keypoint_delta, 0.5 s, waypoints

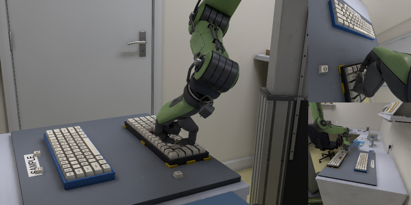R 58 312 729, 18 93 30, -91 5 41, 5, tips 18 31 106, 18 58 108, 7 44 68, -10 42 61. Base. Camera 364, 0 28 96, 100 -1 0

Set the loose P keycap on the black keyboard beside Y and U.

R502492546458517452472513458t500501500i500497498m500500500r500500500
